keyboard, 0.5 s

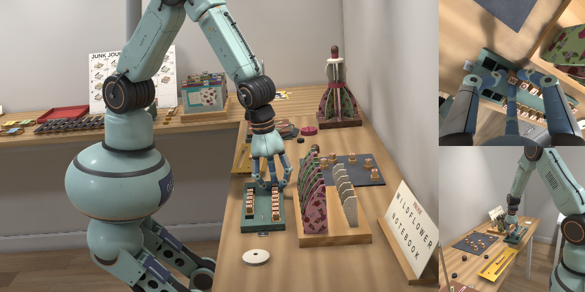R 81 564 1345, 10 100 0, -6 1 -100, 22, tips 0 -19 146, 17 9 147, -17 10 147. Base. Camera 604, -4 31 95, 99 11 0

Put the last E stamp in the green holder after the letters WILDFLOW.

> d7 r33 w40 k1 q6 j1
